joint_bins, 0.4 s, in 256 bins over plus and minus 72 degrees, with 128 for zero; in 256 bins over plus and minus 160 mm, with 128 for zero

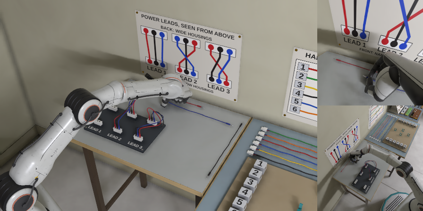R joints -3 53 61 32 46 -46, 852 192 788, -11 37 -92, 96 28 0, 0, tips 25 54 154, 27 74 156, 9 62 93, -14 58 83, -30 58 75. Torso joints 380. Base. Camera -66 -1007 2030, 45 62 -64, 78 -62 -6

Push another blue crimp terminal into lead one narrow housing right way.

121 113 139 119 124 141 0 128 128 128 128 128 128 128 130 126 127 129 127 128 128 127 128 128 128 128
